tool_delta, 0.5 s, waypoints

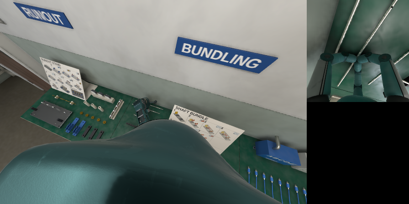R -73 859 385, 0 100 0, -36 0 -93, 3, tips 0 -13 137, 7 4 138, -7 4 138. Base. Camera 1639, 0 88 47, 100 0 0

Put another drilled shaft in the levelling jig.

R500500490500500500497t500506497i495497495m505497495 B500500500
